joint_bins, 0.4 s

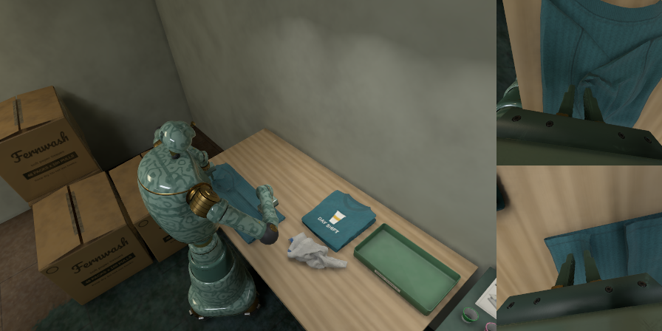R joints 45 37 -74 105 77 -100 2, 383 -158 60, 8 0 -100, -99 -7 -8, 18. L joints 19 76 -66 131 61 -76 -7, 237 324 66, 7 1 -100, 100 -3 7, 18. Torso joints 424. Base. Camera -119 -1101 1428, 31 68 -67, 84 -52 -14

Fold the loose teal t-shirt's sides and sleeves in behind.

132 125 130 117 134 129 120 33 142 117 130 115 147 117 87 169 128 128 128 128
